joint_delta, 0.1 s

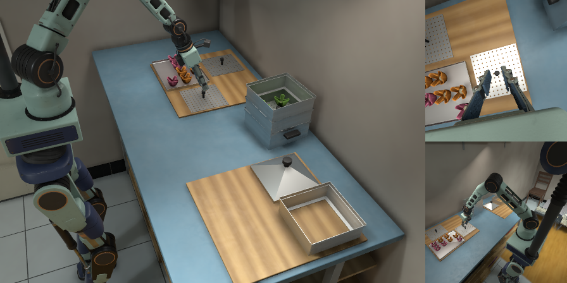R joints -32 44 -16 103 12 15 11, 596 167 933, 36 0 -93, 0 -100 0, 30. Torso joints 446. Base. Camera 118 -1148 1822, 28 71 -65, 93 -37 0

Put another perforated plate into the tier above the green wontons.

R503502504501501498498500 B500500500
